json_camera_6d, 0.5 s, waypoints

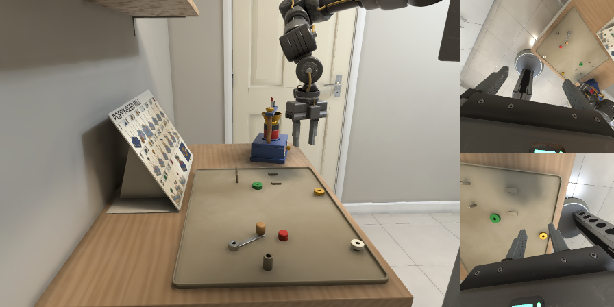R 221 -36 909, 1 94 33, 94 -12 33, 44. L 239 -292 345, 1 94 34, -51 -29 81, 110. Base. Camera 1275, -1 -94 -34
{"right": {"position": [0.221, -0.036, 0.909], "rotation": [-0.348, -0.306, 0.886, 0.937, -0.125, 0.325], "gripper": 0.044}, "left": {"position": [0.239, -0.292, 0.345], "rotation": [-0.861, 0.176, -0.477, -0.508, -0.287, 0.812], "gripper": 0.110}, "base": [0.000, 0.000, 0.000]}

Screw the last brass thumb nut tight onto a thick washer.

{"right": {"position": [0.244, 0.024, 0.873], "rotation": [-0.826, -0.182, 0.533, 0.564, -0.279, 0.778], "gripper": 0.044}, "left": {"position": [0.239, -0.291, 0.345], "rotation": [-0.861, 0.176, -0.477, -0.508, -0.287, 0.812], "gripper": 0.110}, "base": [0.000, 0.000, 0.000]}
